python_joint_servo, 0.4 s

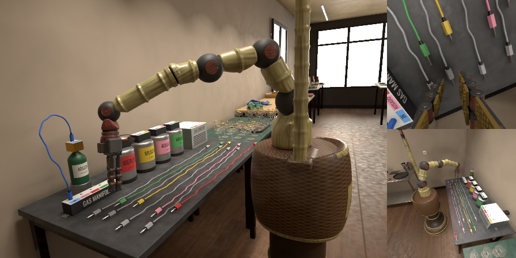R joints -37 30 60 25 12 63 -38, 594 490 876, -8 17 -98, -93 33 13, 28. Torso joints 206. Base. Camera -141 1105 1265, 50 -84 -21, -87 -50 -6
arm.servo_j([-0.647, 0.521, 1.048, 0.435, 0.204, 1.100, -0.665])
arm.gripper.move(0.028)
torso.move(0.206)
base.move(0.000, 0.000, 0.000)

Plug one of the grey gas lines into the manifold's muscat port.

arm.servo_j([-0.728, 0.648, 0.989, 0.394, 0.013, 1.083, -0.819])
